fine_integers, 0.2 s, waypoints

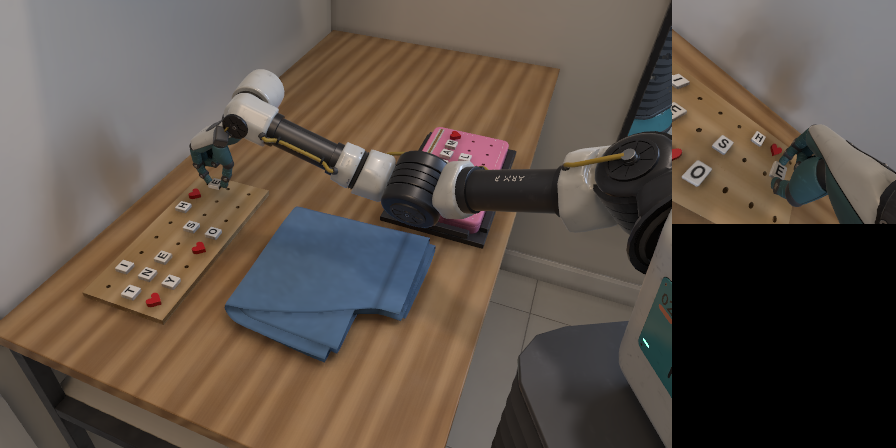R 596 -612 64, 1 -1 -100, 89 -46 1, 9, tips 15 29 125, 15 64 126, 7 44 68, -10 40 60, -21 40 54. Base. Camera 454 292 710, -8 -75 -65, -99 10 0
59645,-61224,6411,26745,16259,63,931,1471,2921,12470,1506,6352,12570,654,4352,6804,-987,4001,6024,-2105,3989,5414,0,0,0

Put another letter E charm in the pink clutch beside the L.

57389,-62863,8671,26340,16962,68,0,1558,3978,12175,1625,5404,12324,653,4349,6546,-993,4056,5849,-2085,3985,5308,-13,17,1
